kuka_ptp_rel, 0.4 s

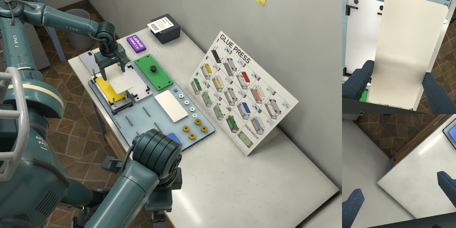R joints 147 22 -115 84 -39 98 -127, 403 -103 437, 0 0 -100, 0 100 0, 110. L joints 44 118 -58 119 -77 71 -56, 256 506 145, 1 0 -100, -87 -49 -1, 73. Torso joints 390. Base. Camera 394 -297 1054, 7 54 -84, 100 -8 4

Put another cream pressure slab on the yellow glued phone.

R: PTP_REL {A1 0.14, A2 0.21, A3 0.02, A4 0.23, A5 0.01, A6 -0.01, A7 0.05}
L: PTP_REL {A1 -1.52, A2 1.13, A3 -11.29, A4 1.18, A5 -4.69, A6 -11.34, A7 -1.71}
L: GRIP(66.7)
